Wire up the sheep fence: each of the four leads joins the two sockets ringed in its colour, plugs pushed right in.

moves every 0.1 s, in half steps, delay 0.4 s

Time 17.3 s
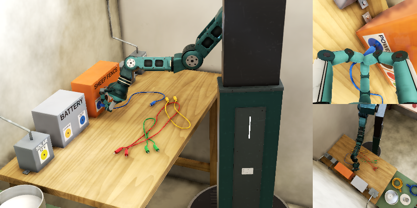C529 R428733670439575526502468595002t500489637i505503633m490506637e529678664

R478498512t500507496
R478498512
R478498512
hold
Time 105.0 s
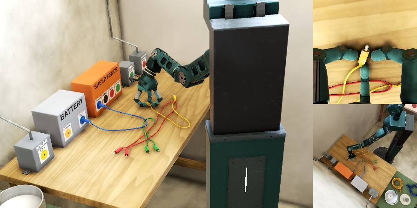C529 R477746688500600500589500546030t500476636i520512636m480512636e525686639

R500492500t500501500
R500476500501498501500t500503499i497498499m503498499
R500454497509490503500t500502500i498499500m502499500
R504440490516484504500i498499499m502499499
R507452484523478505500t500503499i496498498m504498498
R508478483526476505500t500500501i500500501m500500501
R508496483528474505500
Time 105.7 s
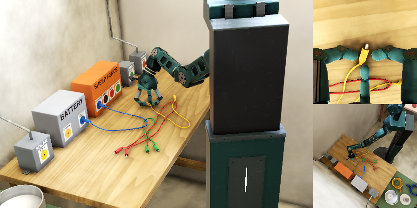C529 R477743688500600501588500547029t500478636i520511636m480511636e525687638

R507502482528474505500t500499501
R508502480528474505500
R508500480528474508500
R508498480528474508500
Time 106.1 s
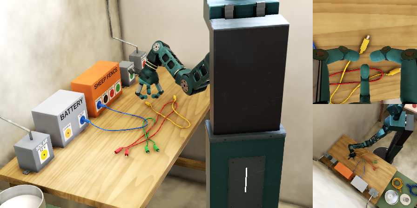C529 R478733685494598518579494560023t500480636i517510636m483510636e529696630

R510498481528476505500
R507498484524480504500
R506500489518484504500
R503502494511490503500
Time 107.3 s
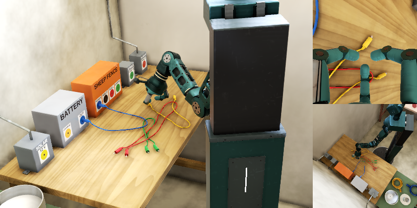C529 R481733680471584546552473581025t500479637i518510637m482510637e537707617

R485540516t500499500i499500500m501500500
R489528511t500502500i497499499m503498499
R494516506t500501501i500500501m499500501
Rt500501500i499499500m502499500
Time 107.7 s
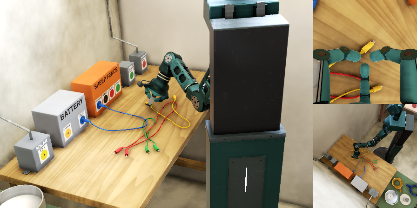C529 R480739684463584540536473589020t500482636i516509636m484509636e537705621

Rt500500501i501500502m498501502
Rt500502501i499499501m501500502
Rt500504501i497498501m503498501
Rt500505500i496497500
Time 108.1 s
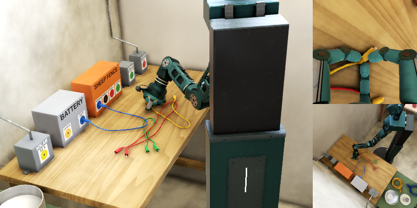C529 R477745687463584540536473589016t500483636i514508635m487508635e535704622

Rt500505500i499500500m504497500
Rt500501499i498499499m502499499
Rt500503497i496497497m505497496
Rm505497495
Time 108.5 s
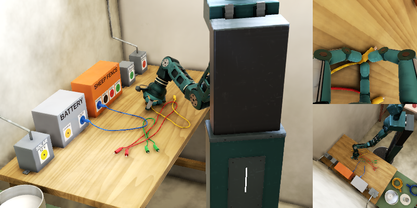C529 R477744687463584540536473589012t500486637i513508637m488507637e535704622

hold
Rt500503498i497498499
Ri497498499m505497497
Rt500504497i497498499m506497496
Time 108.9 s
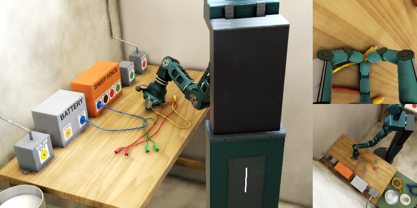C529 R477744687463584540536473589010t500487637i512507636m489506637e535704622

Rt500505497i496498499m506496496
R500494500m507496495
R494478494499500501500
R474456475496496504500i499500501m506496496
R456444454493492507500t500504498
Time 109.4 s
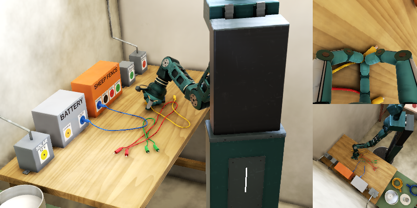C529 R477744687463584540536473589005t500488636i508505633m490506636e535704622

R440450436492488511500
R434466424492486514500t500505497
R433474420490484516500
R433474420492484517500
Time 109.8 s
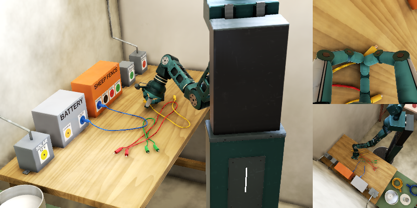C529 R474738683461584537535476591003t500489636i506503632m490506636e534703622

R431474422493484518500
R431474422493486518500
R430476420493486518500
R431478419496488518500
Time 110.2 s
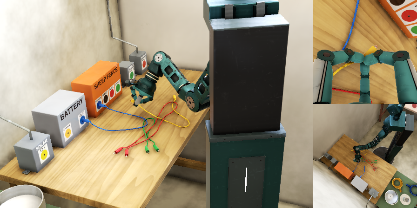C529 R460730667449582528527485595003t500489636i506503633m490506637e530704617

R434482416496490516500
R437486413499490513500
R438492412499492510500
R441498409499494507500
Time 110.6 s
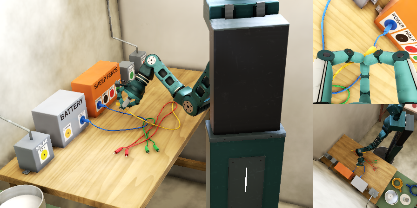C529 R444724650437575519519492598003t500489636i506503633m490506637e526706612

R444502406500494503500
R445506405
R446510403503496500500
R446514403503496497500
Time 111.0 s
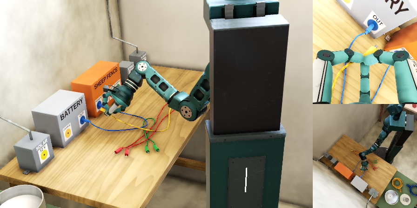C529 R432721634430570514514494599003t500489636i506503633m490506637e524706606

R444516406503496497500
R441520409501498496500
R438524412501496496500i498499500m508496495
R435524415501496496500t500506496i497498499m509495494
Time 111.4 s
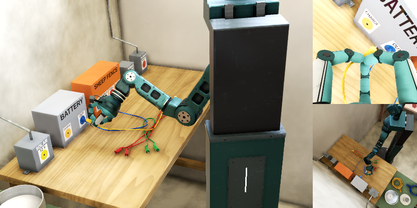C529 R421722613430570513511493599003t500489636i506503633m490506637e519706598

R432528417501496496500
R431530422500496494500t500507496i497498498
R441526434500496494500
R456520451501496496500
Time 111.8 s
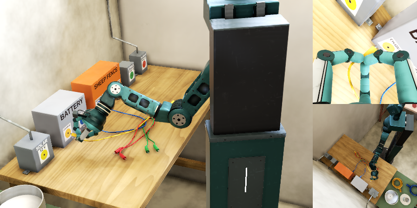C529 R406727592432572512508491599003t500489636i505503633m490506637e508702589

R476512473
R491504492
Rt500506496i498499499
Rt500505497i499499500m507496495
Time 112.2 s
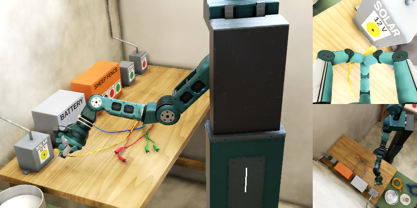C529 R393732576435575511506490599002t500489637i505503633m490506637e497692583

hold
hold
R497502500
R492504503499498496500
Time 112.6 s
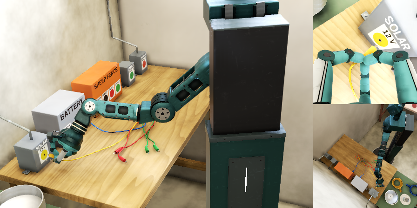C529 R391733574435575511505490599002t500489637i505503633m490506637e496691583

R489504503498498493500
R489504506498498493500
R490504504500498494500
R490502504
R490502504501500501500
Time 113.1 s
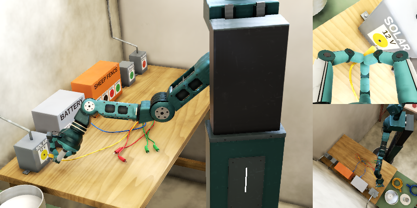C529 R390733574436576510504490599002t500489637i505503633m490506638e493688583

R490500504501502504500
R493500504503502508500
R492500503506502511500
R490500504506502511500t500506496i498499499m508495494
